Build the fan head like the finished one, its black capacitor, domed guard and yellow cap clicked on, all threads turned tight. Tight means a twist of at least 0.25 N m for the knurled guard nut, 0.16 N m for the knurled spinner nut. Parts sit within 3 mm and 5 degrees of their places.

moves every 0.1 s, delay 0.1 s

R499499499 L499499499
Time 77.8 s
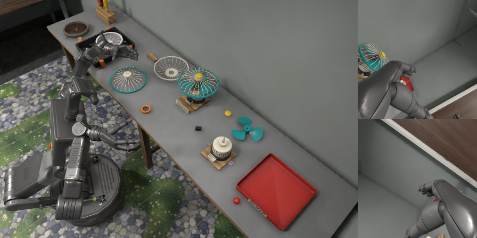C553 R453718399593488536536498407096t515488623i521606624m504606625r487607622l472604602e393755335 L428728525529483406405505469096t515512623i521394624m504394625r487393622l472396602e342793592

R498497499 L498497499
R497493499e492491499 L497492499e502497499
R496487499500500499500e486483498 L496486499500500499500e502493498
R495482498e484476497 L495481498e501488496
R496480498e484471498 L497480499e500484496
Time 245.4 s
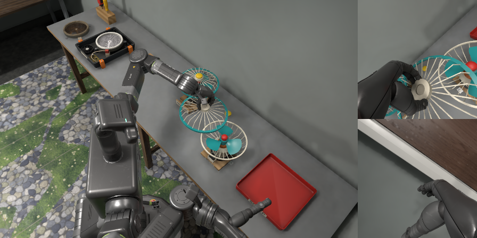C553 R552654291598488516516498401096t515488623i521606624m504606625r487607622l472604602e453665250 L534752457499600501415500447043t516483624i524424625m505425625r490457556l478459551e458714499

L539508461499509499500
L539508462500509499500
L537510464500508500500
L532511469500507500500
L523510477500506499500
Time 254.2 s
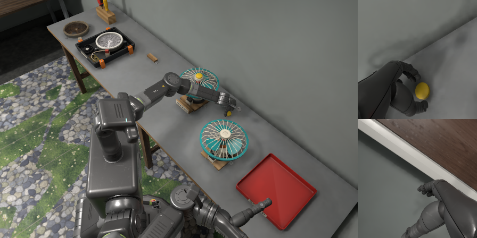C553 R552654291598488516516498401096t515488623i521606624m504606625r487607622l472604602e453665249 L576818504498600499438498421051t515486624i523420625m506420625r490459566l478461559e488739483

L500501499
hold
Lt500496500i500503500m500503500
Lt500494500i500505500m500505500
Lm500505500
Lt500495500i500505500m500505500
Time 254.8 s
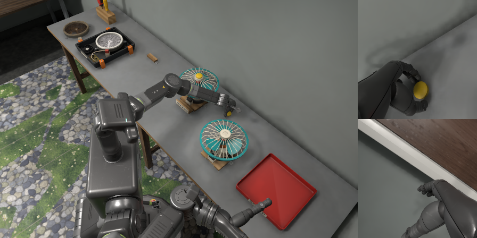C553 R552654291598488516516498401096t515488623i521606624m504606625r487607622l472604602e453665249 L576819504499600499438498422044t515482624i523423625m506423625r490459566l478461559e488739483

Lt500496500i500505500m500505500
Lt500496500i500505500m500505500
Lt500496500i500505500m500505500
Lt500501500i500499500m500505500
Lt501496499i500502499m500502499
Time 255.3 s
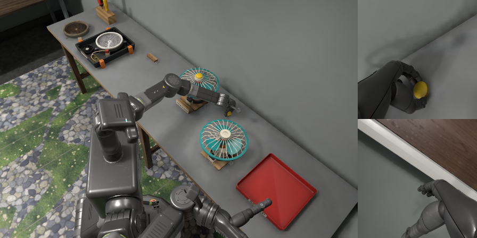C553 R552654291598488516516498401096t515488623i521606624m504606625r487607622l472604602e453665249 L576819504499600499438498422035t515479625i523428626m506429626r490459566l478461559e488739483

Lt501490498i500504499m500503498r500500498l500500498
Lt501485497i500506499m500504498r500500497l501500497
Lt501489498i500505500m500504499
Li499506499m500505499r500500497l501499497
Lr500500497
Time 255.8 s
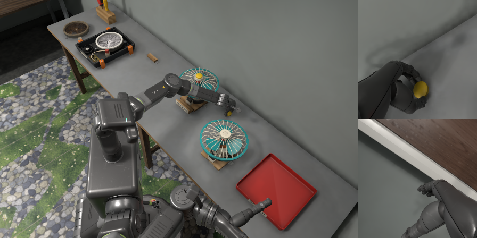C553 R552654291598488516516498401096t515488623i521606624m504606625r487607622l472604602e453665249 L576819504499600499438498422033t515477624i524428626m506429625r490459562l479461556e488739483

Ll500500498
Lt501489498r500500497l500500498
Ll500500498
L499496500m500506498r500499497l500499498
L499482498501501499500t501488498l500499498
L499466496501503498500i499506499e489481513
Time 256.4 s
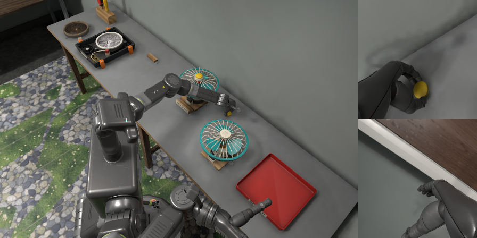C553 R552654291598488516516498401096t515488623i521606624m504606625r487607622l472604602e453665249 L575816503499600500438499422033t515478624i524429625m506430625r490459558l479459552e487738484

L497453492502505497500r499499499l500499499e485475516
L494447486503508496500t501487497
L493445481503509495500t501486497i499507498r500499499
L492448478503509496500r500499499
L492449473502509497500m500507498
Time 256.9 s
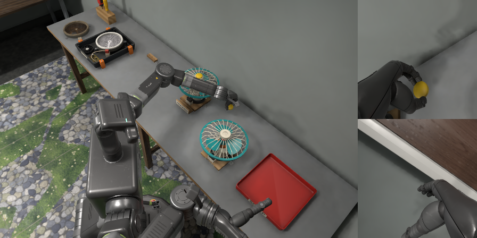C553 R552654291598488516516498401096t515488623i521606624m504606625r487607622l472604602e453665249 L573789496507600505428508431033t515477624i523429625m506430625r490458556l478458551e476726493

L491453468501509498500e484483508
L489457463501509499500e489485505
L488462459500508500500e493487503
L487468455499508501500e497488501
L486474451499509503500e504490498
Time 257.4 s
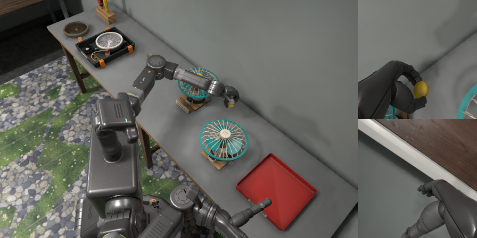C553 R552654291598488516516498401096t515488623i521606624m504606625r487607622l472604602e453665249 L568769478510599505419511442033t515477624i523429625m506430625r490457556l478458551e470719495

L486480448498509504500e507491497
L486488447498509505500e512492495
L485494446498509506500
L485500447498509506500
L487505454499507504500
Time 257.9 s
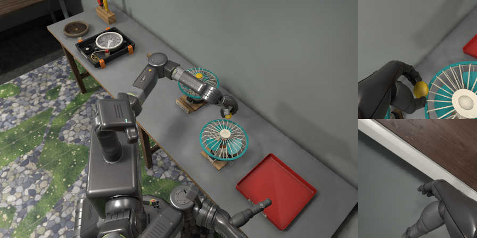C553 R552654290598488516516498401096t515488623i521606624m504606625r487607622l472604602e453665250 L559762450503600501410503457033t515477624i523429625m506430625r490457556l478458551e477715492

L491508466499505503500
L495505482499503502500
hold
L500499500
hold
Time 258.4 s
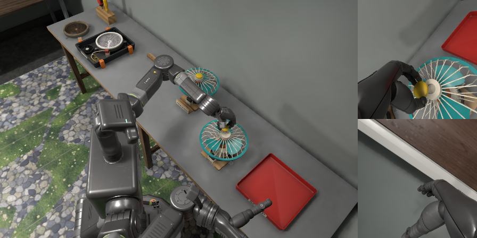C553 R552654290598488516516498401096t515488623i521606624m504606625r487607622l472604602e453665249 L555764438499600500407499463033t515477624i523429625m506430625r490457556l478458551e481716490

hold
hold
L501500501
hold
L500500501
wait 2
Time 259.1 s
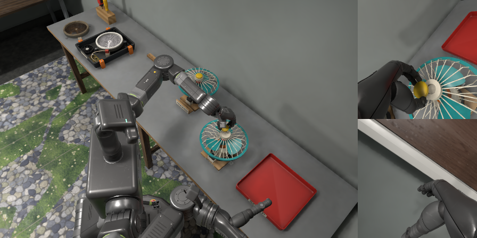C553 R552654290598488516516498401096t515488623i521606624m504606625r487607622l472604602e453665249 L555765438499600500407499462033t515477624i523429625m506430625r490457556l478458551e481716490

hold
L502504493
L504509487500500501500
L504509489t500486497i500507499
L502506496e505499496
L500505499
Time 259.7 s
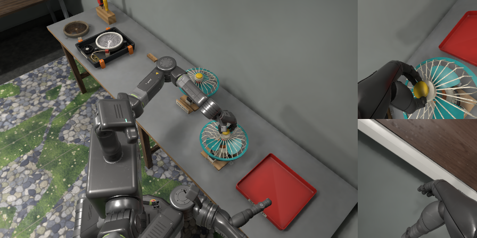C553 R552654290598488516516498401096t515488623i521606624m504606625r487607622l472604602e453665249 L557768434498600500407498463033t514477624i524429625m506430625r490457556l478458551e485716488

L500505500
hold
hold
hold
Lt500493499i499503499m500503499
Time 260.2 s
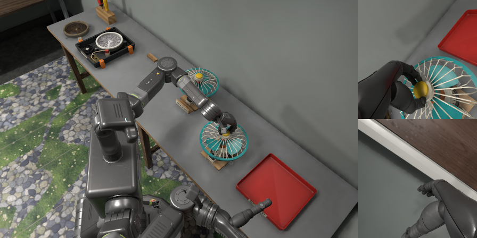C553 R552654290598488516516498401096t515488623i521606624m504606625r487607622l472604602e453665249 L557770434498600500407498463033t514477624i524429625m506430625r490457556l478458551e485717487

Lt501500500i500500501m500501500
Lt500501500i500499500m500499500
Lt500501500i500498500m500498500
Lt500502500m500498500
Lt500503500i500497500m500497500
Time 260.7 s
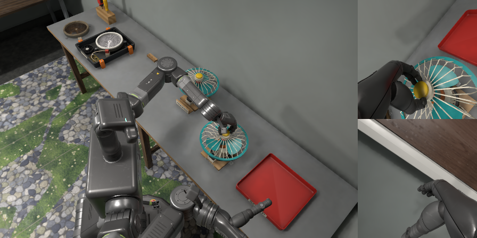C553 R552654290598488516516498401096t515488623i521606624m504606625r487607622l472604602e453665249 L557769434498600500407498463037t514479625i524427625m506427625r490457556l478458551e485717487

Lt500504500i500497500m500497500
Lm500497500r500501502l500501501
Lr500502506l501502505
Ll500501504
L500497500t501500500r500501503l500501503
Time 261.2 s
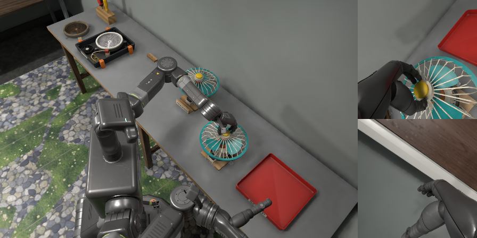C553 R552654290598488516516498401096t515488623i521606624m504606625r487607622l472604602e453665249 L557769434498600500407498462044t514483624i524424625m507424626r490459561l478460555e485717487

L500492500r500500502l500500502
L497490499r500500502
L492491497
L487494495r500500502l500500502
L484497493r500500502
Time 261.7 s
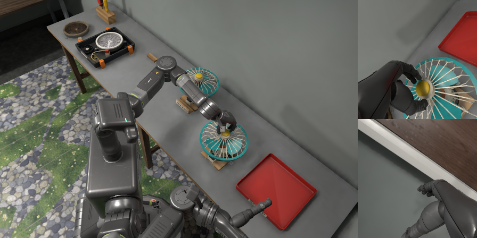C553 R552654290598488516516498401096t515488623i521606624m504606625r487607622l472604602e453665249 L554766433498600500407499462044t515483624i524424625m507424626r490459564l478460557e484715488

L487501494r500500502
L494503498l501500501
L499503500
Lr500500501
Li499500500l500501501
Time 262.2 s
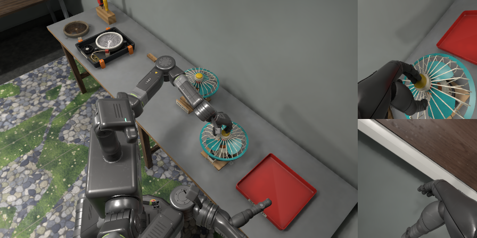C553 R552654290598488516516498401096t515488623i521606624m504606625r487607622l472604602e453665249 L550767432498600500407499462044t515483624i524424625m506424625r490459566l478461560e483716488

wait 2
L500502500
L500505500
L500507500m500499500
L500510500i500499500
L499513500
L499515501m500498501
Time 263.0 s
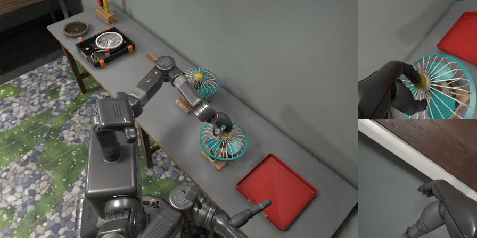C553 R551654290598488516516498401096t515488623i521606624m504606625r487607622l472604602e453665249 L551767432501600500407501462043t515483624i523425625m506425624r490459566l478461560e483717489

L499517501i501498501
L499518501m500497502
Li501496502
Lm501495502
hold
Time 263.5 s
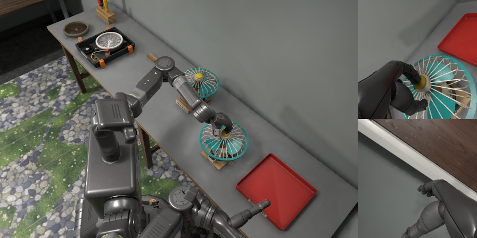C553 R551654290598488516516498401096t515488623i521606624m504606625r487607622l472604602e454665250 L551767432503600500408503462042t515483624i523426625m506426624r490459566l478461560e483717489

Li502495502m501494503
Li502494502
L498515500m501493503
L498511500i502493502
L499507500m500493503
L500503501i502494501m500493502
L499495505500500503500
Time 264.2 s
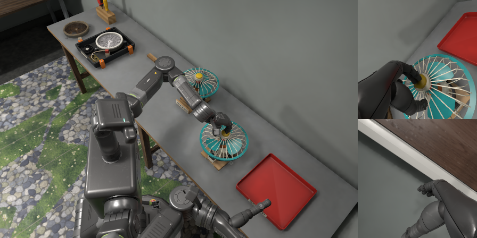C553 R552654290598488516516498401096t515488623i521606624m504606625r487607622l472604602e453665250 L550767432500600500407501462044t515483624i524424626m507424626r490459566l478461560e483717489

L495484512501499500500i501495500
L489477524502497496500i499501499m500500499
L482479538503495493500i498504499m500504499
L477485547503494492500m500505498
L476489549503494492500
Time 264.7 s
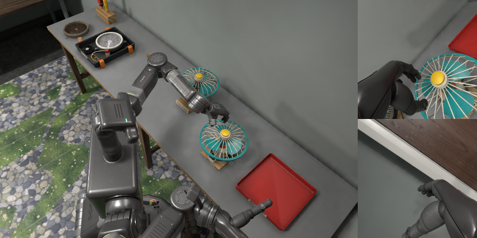C553 R552654290598488516516498401096t515488623i521606624m504606625r487607622l472604602e453665249 L544758447508600505411510456046t515483624i524422626m507422626r490459566l478461560e468716496

L478491549504494493500i500501500
L479491549504494495500
L479492549503493496500
L479493549503493498500
L479494549503494499500
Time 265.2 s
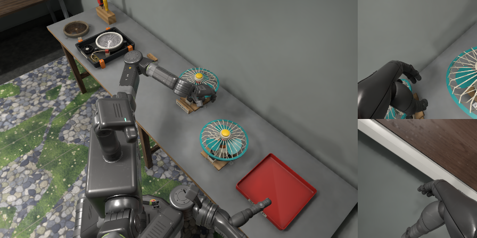C553 R552654291598488516516498401096t515488623i521606624m504606625r487607622l472604602e453665249 L532754474517598512418521447045t515483624i524423626m507423625r490459566l478461560e440719502

L479495549502494500500e458509498
L479495549502493500500e462510496
L480495550502493499500e465509495
Re500499500 L480496549502494498500e466508493
L479500549502494498500e466507491
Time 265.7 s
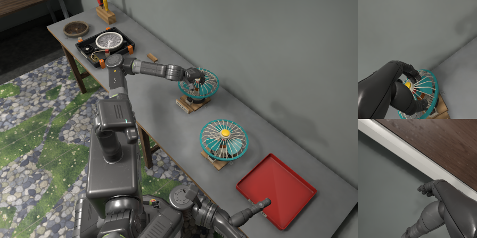C553 R552654291598488516516498401096t515488623i521606624m504606625r487607622l472604602e453666250 L520751501517597517425524439045t515483624i524423626m507423625r490459566l478461560e419724499

L481501545502494497500e472506491
L484504537501495497500e478505492
L491503524501497498500e486505494
L497501510
hold
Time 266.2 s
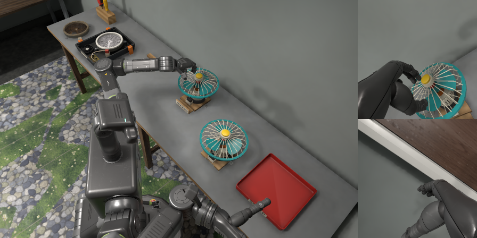C553 R551654291598488516516497401096t515488623i521606624m504606625r487607622l472604602e453665250 L513752518520596520430528434045t515483624i524423626m507423625r490459566l478461560e409727496

hold
hold
L501499499
hold
L502499499
hold
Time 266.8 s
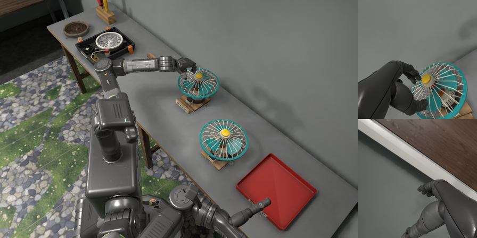C553 R552654291598488516516498401096t515488623i521606624m504606625r487607622l472604602e453665249 L513753518519596521430528434045t515483624i524423626m507423625r490459566l478461560e409727496

hold
hold
Lt500506500i500494500m500494500
Lt500511500i500489500m500489500
Lt500516500i500484500m500484500
Lt500517500i500483500m500483500
